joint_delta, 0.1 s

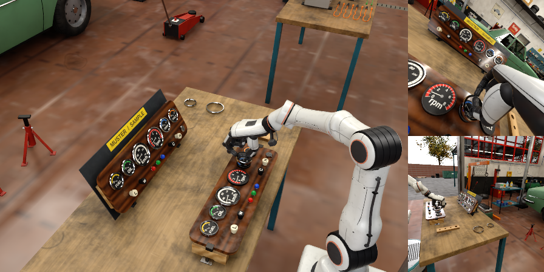R joints 46 2 116 38 47 -92, 524 -292 83, 12 0 -99, 99 0 12, 0, tips 24 55 154, 26 77 156, 9 64 89, -15 60 80, -31 60 72. Torso joints 391. Base. Camera 210 843 1114, 29 -72 -62, -92 -40 3

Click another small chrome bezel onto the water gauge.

R501502498497502501501t501505498i501495498m500500500r500500500l501500500
